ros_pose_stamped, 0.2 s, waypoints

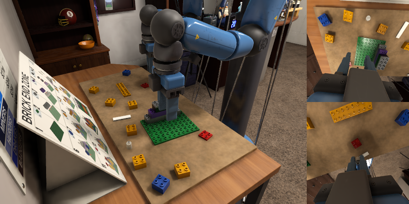R 373 -120 93, 0 -1 -100, -21 -98 1, 14. L 520 225 124, 0 -1 -100, -16 -99 1, 44. Base. Camera 776 605 446, -41 -74 -54, -86 51 -4
right_pose: {position: {x: 0.3730, y: -0.1203, z: 0.0934}, orientation: {x: 0.995, y: -0.104, z: 0.002, w: 0.003}}
right_gripper: {position: 0.0144}
left_pose: {position: {x: 0.5203, y: 0.2247, z: 0.1245}, orientation: {x: 0.997, y: -0.080, z: 0.000, w: 0.003}}
left_gripper: {position: 0.0438}
base: {forward: 0.0000, left: 0.0000, turn_left: 0.000}

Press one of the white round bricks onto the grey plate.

right_pose: {position: {x: 0.4012, y: -0.0259, z: 0.1095}, orientation: {x: 0.992, y: -0.128, z: -0.001, w: 0.000}}
right_gripper: {position: 0.0005}
left_pose: {position: {x: 0.5500, y: 0.2895, z: 0.1144}, orientation: {x: 0.998, y: -0.065, z: -0.002, w: -0.003}}
base: {forward: 0.0006, left: 0.0004, turn_left: -0.001}
